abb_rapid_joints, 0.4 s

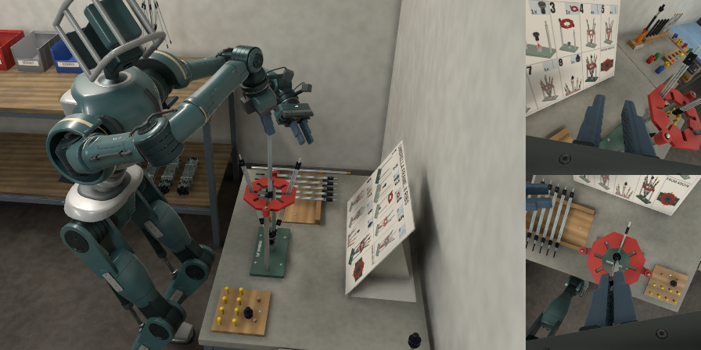R joints 114 18 -83 85 -75 93 28, 473 -8 439, 20 16 -97, 67 -75 1, 4. L joints 61 68 -60 113 -86 36 3, 526 190 298, 57 -67 -48, -64 -73 26, 21. Torso joints 372. Base. Camera 828 -1162 1149, -25 78 -58, 95 30 -2
T_ROB_R: MoveAbsJ [114.3,18.2,-83.2,85.1,-75.4,92.9,28.2], vmax, fine, tool0;
T_ROB_R: g_MoveTo 3.5;
T_ROB_L: MoveAbsJ [60.7,68.1,-60.4,112.5,-86.4,35.7,2.7], vmax, fine, tool0;
T_ROB_L: g_MoveTo 21.3;
Set_torso [371.6];
Set_base [0.0,0.0,0.0];

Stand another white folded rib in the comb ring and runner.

T_ROB_R: MoveAbsJ [108.0,20.7,-81.0,86.5,-75.0,91.2,4.0], vmax, fine, tool0;
T_ROB_R: g_MoveTo 0.0;
T_ROB_L: MoveAbsJ [61.6,61.0,-67.8,108.9,-116.9,52.6,39.0], vmax, fine, tool0;
Set_base [-0.1,0.1,0.0];
